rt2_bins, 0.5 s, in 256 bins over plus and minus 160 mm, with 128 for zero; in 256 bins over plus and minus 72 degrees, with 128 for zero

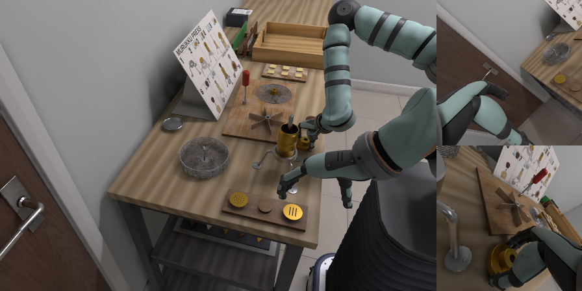R 385 -220 15, -1 0 -100, 65 -76 -1, 53, tips 13 6 105, 18 71 105, 3 72 105. L 381 260 319, 0 0 -100, -100 0 0, 81, tips 13 10 103, 18 -89 104, 3 -90 105. Base. Camera 440 589 709, 22 -70 -68, -96 -28 -2

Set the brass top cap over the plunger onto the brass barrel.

0 133 131 181 127 127 158 133 128 128 128 128 128 128 128 127 128 128 128 128 128 128 128 0 128 128 128 128 128 128 128 128 128 128 128 128
